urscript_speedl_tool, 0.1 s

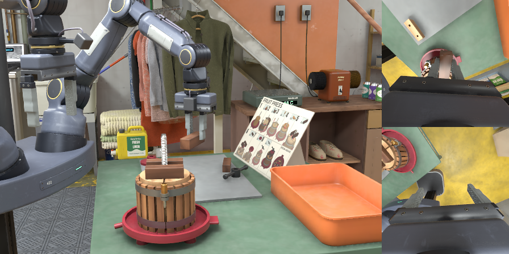R -276 160 859, 0 100 0, -34 0 -94, 110. L 10 294 1222, 0 100 1, 90 0 -45, 28. Base. Camera 1314, 0 22 98, 100 2 0

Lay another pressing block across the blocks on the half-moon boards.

speedl(in_tool([0.000, 0.000, 0.000, 0.00, 0.00, 0.00]), a=5) # right
rq_move(0) # right
speedl(in_tool([-0.161, -0.024, -0.029, 0.01, 0.01, -0.71]), a=5) # left
rq_move(254) # left
set_base([0.000, 0.000, 0.00])
